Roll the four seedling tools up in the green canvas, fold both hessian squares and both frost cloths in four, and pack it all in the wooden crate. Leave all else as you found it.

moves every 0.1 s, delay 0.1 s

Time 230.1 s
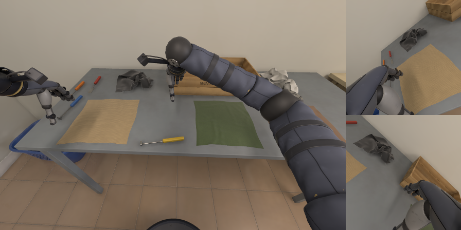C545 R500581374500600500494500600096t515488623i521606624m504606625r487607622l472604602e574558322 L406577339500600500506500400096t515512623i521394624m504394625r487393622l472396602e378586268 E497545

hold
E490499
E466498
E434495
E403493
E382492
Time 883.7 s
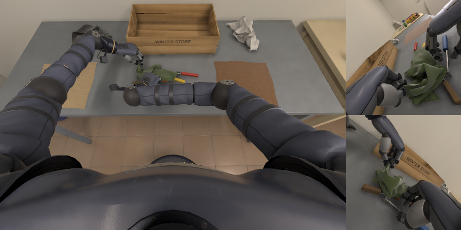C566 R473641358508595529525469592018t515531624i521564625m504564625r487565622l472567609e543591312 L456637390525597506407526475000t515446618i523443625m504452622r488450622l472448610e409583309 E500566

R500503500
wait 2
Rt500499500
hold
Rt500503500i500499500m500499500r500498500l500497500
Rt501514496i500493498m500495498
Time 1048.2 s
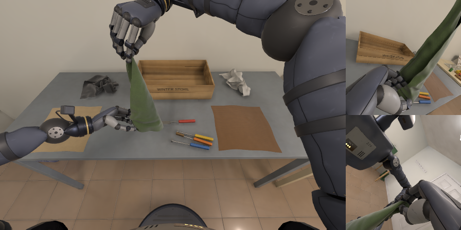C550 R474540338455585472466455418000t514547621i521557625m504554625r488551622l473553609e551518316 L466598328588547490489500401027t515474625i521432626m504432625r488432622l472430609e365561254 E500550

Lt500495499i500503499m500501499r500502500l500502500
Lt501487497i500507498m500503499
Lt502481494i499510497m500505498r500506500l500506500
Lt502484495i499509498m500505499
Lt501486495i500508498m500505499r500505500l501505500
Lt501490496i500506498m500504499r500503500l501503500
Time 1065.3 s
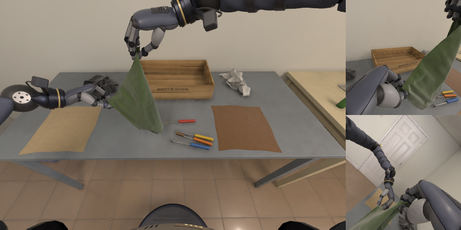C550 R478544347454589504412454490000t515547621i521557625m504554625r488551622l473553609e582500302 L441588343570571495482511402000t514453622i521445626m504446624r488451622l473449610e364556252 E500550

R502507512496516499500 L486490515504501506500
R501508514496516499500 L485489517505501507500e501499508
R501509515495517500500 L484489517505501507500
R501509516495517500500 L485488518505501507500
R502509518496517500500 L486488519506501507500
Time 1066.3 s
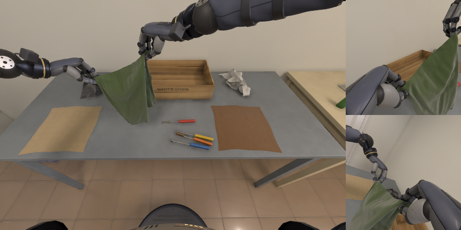C550 R479554366459590516426457552000t515547621i521557625m504554625r488551622l473553609e574494299 L425576365550586510475526407000t514453622i521444626m504447624r488451622l473449610e367558265 E500550

R500513519497516501500 L492491521507500506500
R501513519497516501500 L493491522507500506500
R500513519498517502500 L494492522507500505500
R500514519499517502500 L494492522508500505500
R500515519499517502500 L494492522508500506500e506498514
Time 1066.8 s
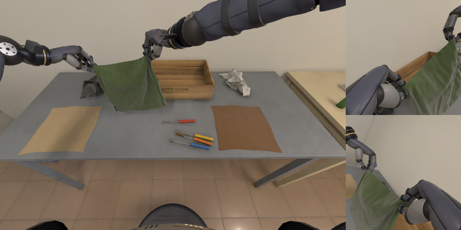C550 R480562377463590524448458575000t516547621i521557625m504553625r488551622l473553609e565494301 L421572377541589522471535411000t514453622i521444626m504446624r488451622l473449610e370560273 E500550

R499513519500516502500 L495493520507499505500
R499512517500514502500e487509508 L496494518506499504500
R500510512500511502500e493510508 L497496514505500503500
R500507509500508501500e496508506 L499497510504500502500
Re498504504 L500498505
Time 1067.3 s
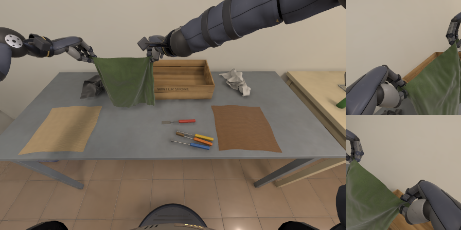C550 R480568385466589531468458585000t516547621i521557625m504553625r488551622l473553609e559498304 L419569386535589530469542415000t514453622i521444626m504446624r488451622l473449610e373560278 E500550

R500500500
hold
hold
hold
hold
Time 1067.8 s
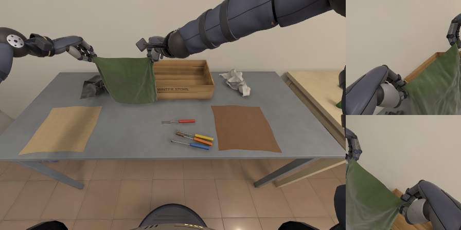C550 R479568386466589532469458585000t516547621i521557625m504553625r488551622l473553609e558499305 L419569387534589531469542415000t514453622i521444626m504446624r488451622l473449610e373560279 E500550

hold
hold
hold
hold
hold
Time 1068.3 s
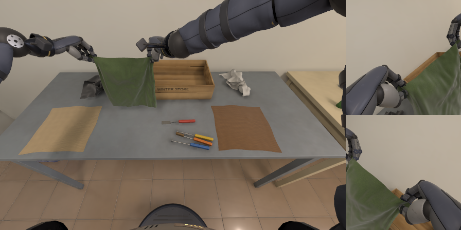C550 R479568386466589532469458585000t516547621i521557625m504553625r488551622l473553609e558499305 L419569387534588531469542415000t514453622i521444626m504446624r488451622l473449610e373560279 E500550

hold
hold
hold
hold
hold
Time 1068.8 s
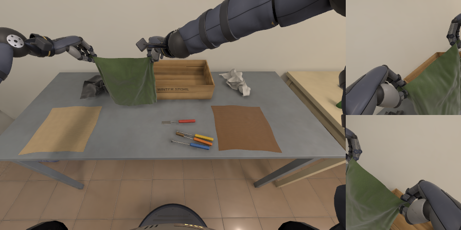C550 R479568386466589532469458585000t516547621i521557625m504553625r488551622l473553609e558499305 L419569387534588531469542415000t514453622i521444626m504447624r488451622l473449610e373560279 E500550

hold
L500500500
hold
hold
hold
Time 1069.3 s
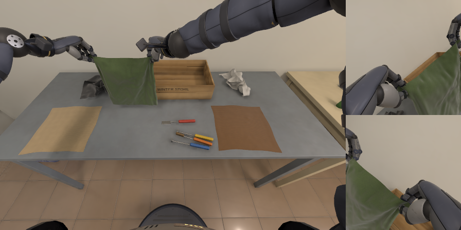C550 R479568386466589532469458585000t516547621i521557625m504553625r488551622l473553609e558499305 L419569387534588531469542415000t514453622i521444626m504447624r488451622l473449610e373560279 E500550

hold
hold
hold
hold
hold
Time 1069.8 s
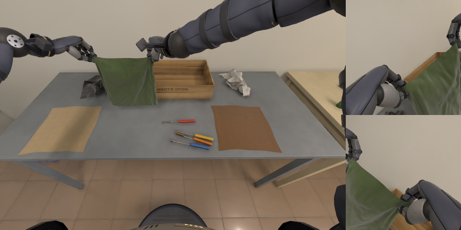C550 R479568386466589532469458585000t516547621i521557625m504553625r488551622l473553609e558499305 L419569387534589531469542415000t514453622i521444626m504447624r488451622l473449610e373560279 E500550

hold
hold
hold
hold
hold
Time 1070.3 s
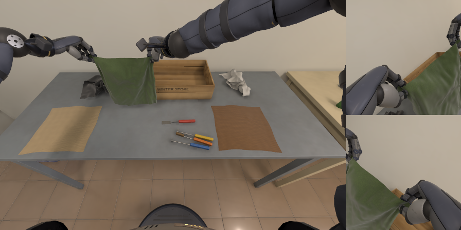C550 R479568386466589532469458585000t516547621i521557625m504553625r488551622l473553609e558499305 L419569387534588531469542415000t514453622i521444626m504447624r488451622l473449610e373560279 E500550

hold
hold
hold
hold
hold
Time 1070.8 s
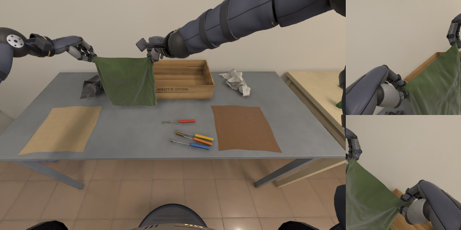C550 R479568386466589532469458585000t516547621i521557625m504553625r488551622l473553609e558499305 L419569387534588531469542415000t514453622i521444626m504447624r488451622l473449610e373560279 E500550

hold
hold
L500500500500500501500
hold
hold
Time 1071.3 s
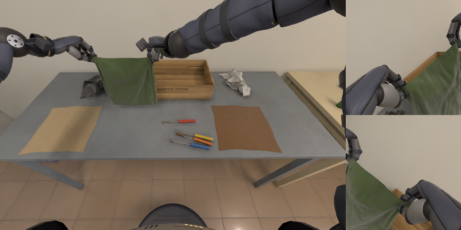C550 R479568386466589532469458585000t516547621i521557625m504553625r488551622l473553609e558499305 L419569387534589531468542415000t514453622i521444626m504447624r488451622l473449610e373560279 E500550

hold
hold
hold
hold
hold
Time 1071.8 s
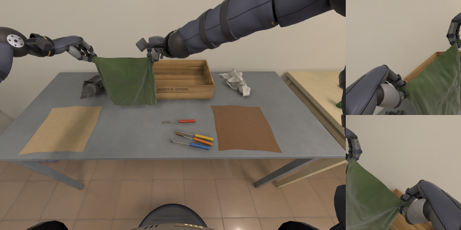C550 R479568386466589532469458585000t516547621i521557625m504553625r488551622l473553609e558499305 L419569387534589531468542415000t514453622i521444626m504446624r488451622l473449610e373560279 E500550

hold
hold
hold
hold
hold
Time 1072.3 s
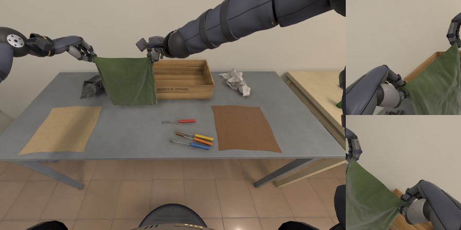C550 R479568386466589532469458585000t516547621i521557625m504553625r488551622l473553609e558499305 L419569387534589531468542415000t514453622i521444626m504446624r488451622l473449610e373560279 E500550

hold
hold
hold
hold
hold
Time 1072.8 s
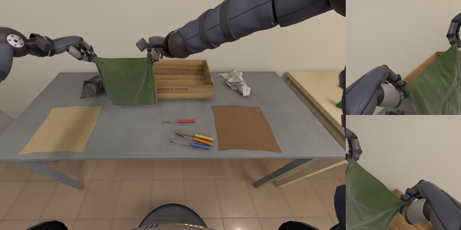C550 R479568386466589532469458585000t516547621i521557625m504553625r488551622l473553609e558499305 L419569387534589531468542415000t514453622i521444626m504446624r488451622l473449610e373560279 E500550

hold
hold
hold
hold
hold
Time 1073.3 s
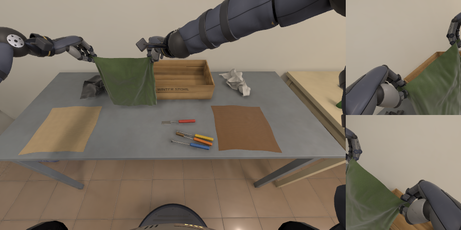C550 R479568386466589532469458585000t516547621i521557625m504553625r488551622l473553609e558499305 L419569387534589531468542415000t514453622i521444626m504446624r488451622l473449610e373560279 E500550

hold
hold
hold
hold
hold
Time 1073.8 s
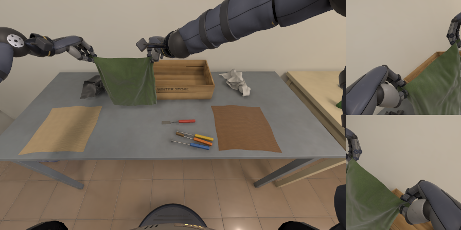C550 R479568386466589532469458585000t516547621i521557625m504553625r488551622l473553609e558499305 L419569387534589531468542415000t514453622i521444626m504446624r488451622l473449610e373560279 E500550

hold
hold
hold
hold
hold
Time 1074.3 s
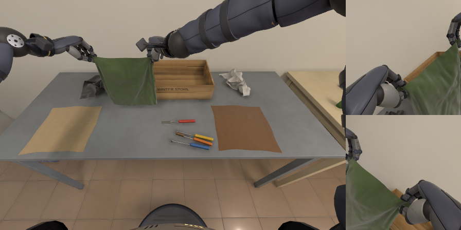C550 R479568386466589532469458585000t516547621i521557625m504553625r488551622l473553609e558499305 L419569387534589531468542415000t514453622i521444626m504446624r488451622l473449610e373560279 E500550

R499503510 L498503510
R497506520e494515511 L496506520
R496512524e496522515 L494512524
R496518521e499525516 L494517521
R497522507501501500500e509529517 L496522507
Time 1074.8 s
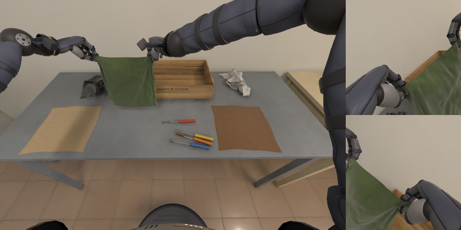C550 R478572394467589532469458585000t516547621i521557625m504553625r488551622l473553609e556504309 L417573395534589531468542415000t514453622i521444626m504447624r488451622l473449610e377561284 E500550

R498524493e521532516 L498524492501499500500
R500528481502502500500e528538516 L499528480502498500500
R500531474502502500500e529544515 L501531473502497501500
R500532472502502500500e523542511 L501532472502497501500
R500532473502502499500 L500532473502498501500
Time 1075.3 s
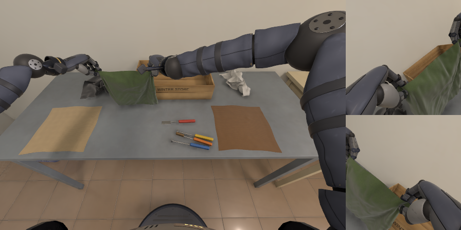C550 R477589385468588535472456585000t516547621i521557625m504553625r488551622l473553609e569528319 L416590386532588535471544415000t514453622i521444626m504447624r488451622l473449610e372566273 E500550

R499532472502502499500 L500533471502498501500
R498532470503503499500e507533505 L500533469502498501500
R499533468503503499500e502537505 L500532468502498501500
R500533468502503499500e499528503 L500531469502497501500
R500528472502502499500e495524502 L501528472502497501500
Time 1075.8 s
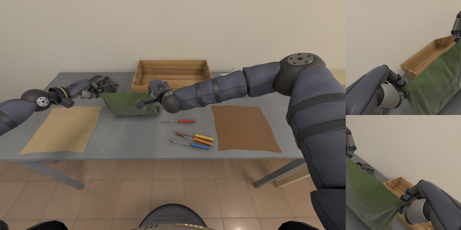C550 R477607369472587541475452584000t516547621i521557625m504553625r488551622l473553609e571545321 L415608370528587540474547416000t514453622i521444626m504447624r488451622l473449610e366563258 E500550

R499524476502502499500e499530501 L501524476502498501500e498498490
R499521478501502499500e499529500 L501520478502499501500e498507481
R500519480501502499500 L502518480502499500500e500514481
R500516482502501499500 L501519479501498500500
R499516482502501499500e498523498 L500519479501498501500
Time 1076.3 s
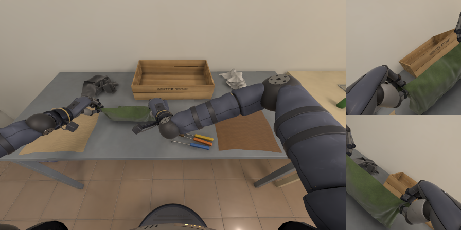C550 R477619357475586545477449583000t516547621i521558625m504553625r488551622l473553609e569558321 L416619358525586544476550417000t514453622i521444626m504447624r488451622l473449610e365567248 E500550

R499517480502502499500e498530496 L500518480502499501500
R500520478502502499500 L500520478502498501500
R499522475502502499500e493529494 L500522475502498501500
R499524471503503499500e493536491 L500525471503497501500
R500525469503503499500e494541487 L500526469504497501500
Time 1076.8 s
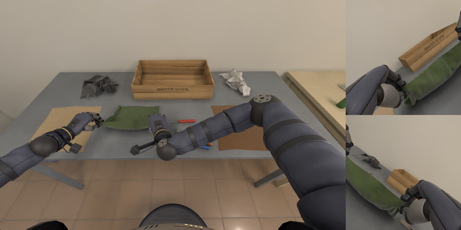C550 R477630344479584550480446582000t516547621i521558625m504553625r488551622l473553609e566575318 L416630345522584549479553418000t514453622i521444626m504447624r488451622l473449610e369581231 E500550

R499525469503503499500e496545482 L500525468503497501500
R499524470504503500500e497547477 L500524469503497501500
R500522471504503500500e498545475 L500521470503497500500
R500518471503503499500e498541473 L500518471503497500500
R499514472503502499500e498535474 L500514473503498501500
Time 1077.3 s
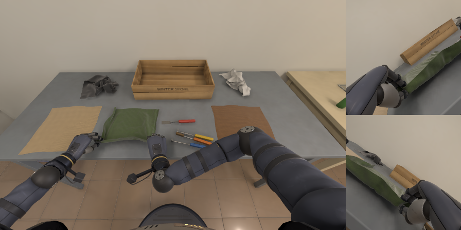C550 R477641329482581556483442580000t516547621i521558625m504553625r488551622l473553609e565595308 L415641330519581555483558420000t514453622i521444626m504447624r488451622l473449610e379591214 E500550

R499512474503502500500e497529475 L500512474502498501500
R500509478502503500500e497525477 L501510477502498500500
R500507481502502500500e498521478 L501507481502498500500
R500505485501501500500e499516482 L500505486501498500500
R500503490501501500500e499511487 L500502490
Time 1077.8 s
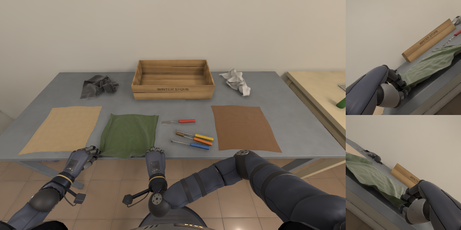C550 R477647316485579560486439578000t516547621i521558625m504553625r488551622l473553609e563612293 L415647317515579559486561422000t514453622i521444626m504447624r488451622l473449610e391595197 E500550

R500501495e499506493 L500501495500499500500
hold
hold
hold
hold
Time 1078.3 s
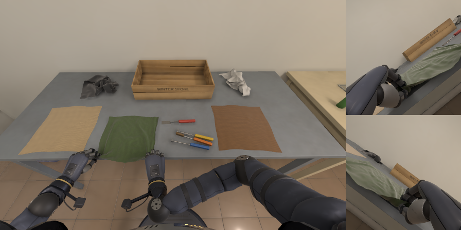C550 R477647315486578560487438577000t516547621i521558625m504553625r488551622l473553609e563614291 L415647315515579560486561422000t514453622i521444626m504447624r488451622l473449610e392595195 E500550

hold
hold
hold
hold
hold
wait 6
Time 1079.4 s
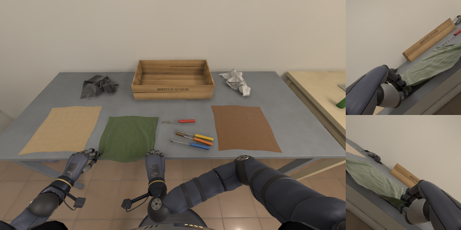C550 R477647315486578560487438577000t516547621i521558625m504553625r488551622l473553609e563614292 L415647315515579560486561422000t514453622i521444626m504447624r488451622l473449610e392595195 E500550

hold
hold
hold
hold
hold
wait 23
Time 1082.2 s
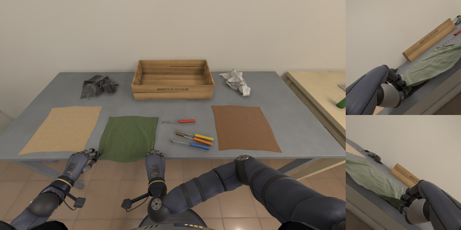C550 R477647315486578560487438577000t516547621i521558625m504553625r488551622l473553609e563614292 L415647315515579560486561422000t514452622i521444626m504447624r488451622l473449610e392595195 E500550

hold
hold
hold
hold
hold
hold
hold
hold
L501500500
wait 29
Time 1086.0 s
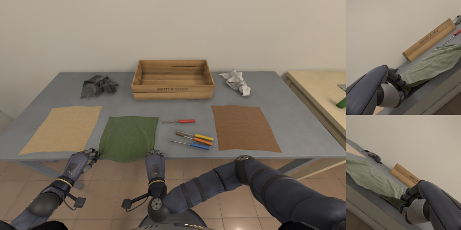C550 R477647315486578560487438577000t516547621i521558625m504553625r488551622l473553609e563614292 L415647315515579560486561422000t514452622i521444626m504447624r488451622l473449610e393595195 E500550

hold
hold
hold
hold
hold
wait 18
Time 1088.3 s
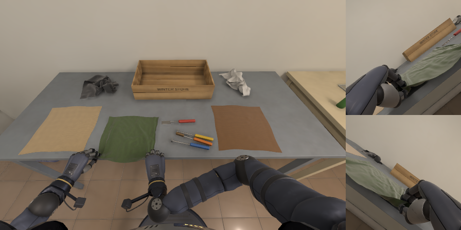C550 R477647315486578560487438577000t516547621i521558625m504553625r488551622l473553609e563614292 L415647315515579560486561422000t514453622i521444626m504447624r488451622l473449610e393595195 E500550

hold
hold
hold
hold
hold
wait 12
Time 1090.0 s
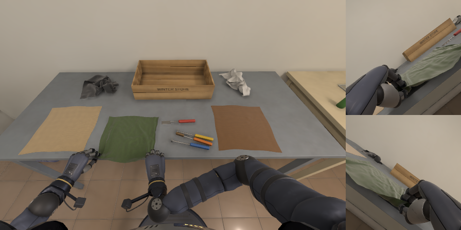C550 R477647315486578560487438577000t516547621i521558625m504553625r488551622l473553609e563614292 L415647315515579560486561422000t515452622i521444626m504446624r488451622l473449610e393595195 E500550

hold
hold
hold
hold
R500501500e500503496
R500502500t502510496i499488496m500497498r499502500l500502500e502505493
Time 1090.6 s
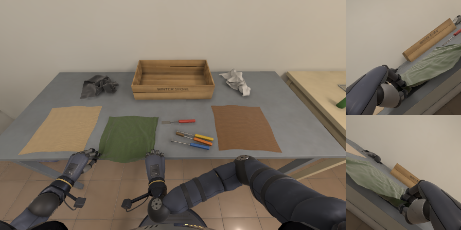C550 R477647315486578560487438577000t516547621i521558625m504553625r488551622l473553609e564614291 L415647315515579560486561422000t514452622i521444626m504446624r488451622l473449610e393595195 E500550

R500502500t500497501i499497499m500503500r499507500l500506500e502506492
R500501500t499488504i499502500m500506501r500509500e502506492
Rt499481504i500507500m500511501r501509500l500507500e502505492 Li499517493
R501501500t500483502i500508500r500508500l500507500
Rt500492500i500505500r500505500l500507500e501503495
